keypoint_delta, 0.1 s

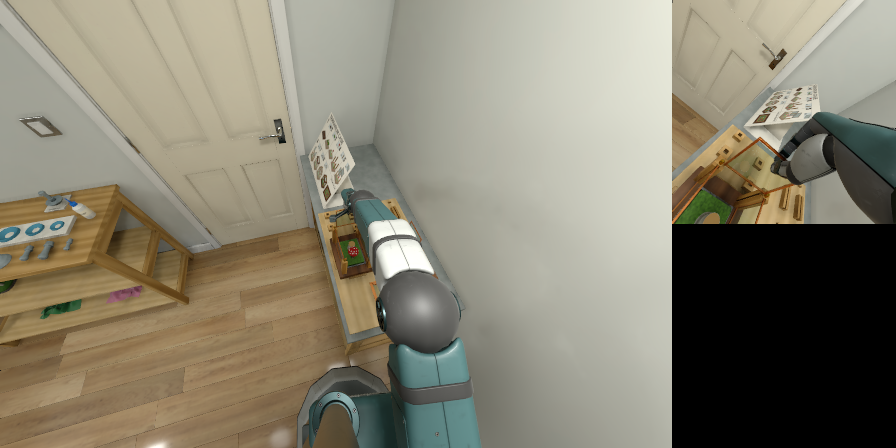R 46 667 511, 5 99 10, -18 -9 98, 0, tips 16 41 124, 17 54 125, 7 45 63. Base. Head 85 56. Camera 1756, 0 83 56, 100 0 0

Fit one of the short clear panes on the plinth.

R500504499501501496499500505t502510496i502490496m500500500 B500500500
